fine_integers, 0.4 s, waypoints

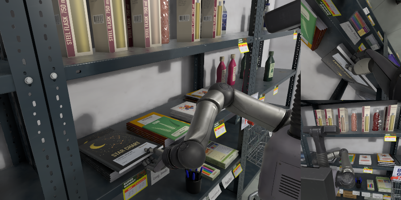R 431 192 74, 99 0 13, 13 -1 -99, 3, tips 14 39 102, 18 55 105, 3 55 104, -10 55 101. Base. Camera -24 595 459, 69 -65 -32, -70 -71 -5
43063,19155,7381,-11151,11034,-12724,348,1426,3912,10245,1809,5493,10498,344,5549,10401,-1023,5497,10121,0,0,0

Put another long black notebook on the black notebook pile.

43125,19159,6928,-11299,11210,-12612,467,1406,3750,10252,1796,5668,10508,338,5729,10438,-1029,5678,10124,2,5,0
